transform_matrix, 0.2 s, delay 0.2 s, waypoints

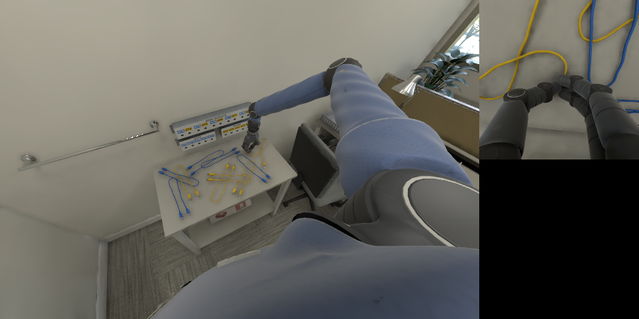R 810 -471 29, 10 1 -100, -9 100 0, 0, tips 0 -7 172, 15 4 174, -15 10 176. Base. Head -27 51. Camera 123 -42 911, 56 -28 -78, -45 -89 0
matrix: -0.991 -0.087 0.098 0.810 -0.086 0.996 0.013 -0.471 -0.099 0.005 -0.995 0.029; gripper: 0.000; thumb: 0.000 -0.007 0.172; index: 0.015 0.004 0.174; middle: -0.015 0.010 0.176
base: 0.000 0.000 0.000
head: -0.470 0.889

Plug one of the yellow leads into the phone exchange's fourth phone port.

matrix: -0.992 -0.088 0.094 0.808 -0.087 0.996 0.014 -0.471 -0.095 0.006 -0.995 0.023; gripper: 0.021; thumb: 0.000 -0.024 0.176; index: 0.015 0.023 0.178; middle: -0.015 0.023 0.178
base: 0.000 0.000 0.001
head: -0.456 0.888
